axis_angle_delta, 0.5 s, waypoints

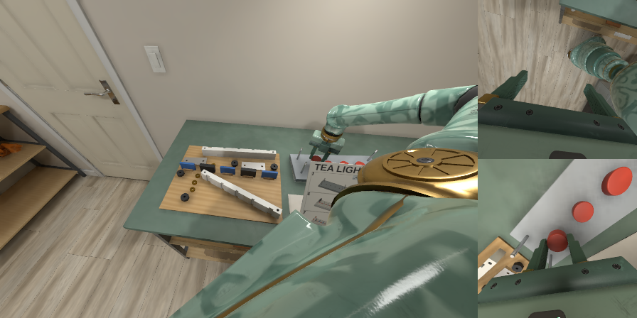R 263 -599 944, 0 1 -100, -93 -36 0, 37. L 345 290 1196, 0 0 -100, -70 -72 0, 110. Base. Head -37 49. Camera 101 -48 1464, 53 -40 -75, -60 -80 0

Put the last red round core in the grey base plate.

right position: 0.1 0.1 -1.3; rotation: -0.42 -0.89 -0.17 0.4; gripper: 0.0
left position: 0.0 0.0 0.0
base: 0.0 0.0 0.0
head: 0.1 0.0
